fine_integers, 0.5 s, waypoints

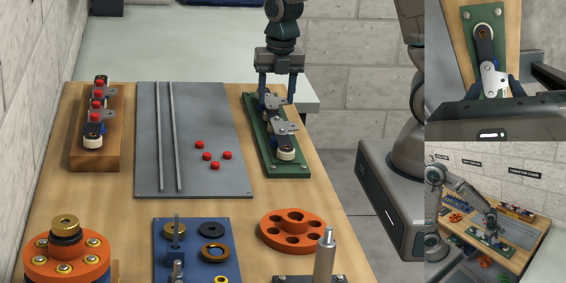R 337 -266 52, -1 0 -100, -100 0 1, 57. Base. Camera 643 1259 698, -9 -89 -44, -100 8 5
33693,-26567,5233,22208,-22182,-145,5650,0,0,0

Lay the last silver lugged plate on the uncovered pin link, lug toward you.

33693,-26567,4633,22172,-22171,51,4645,-25,-1,-5
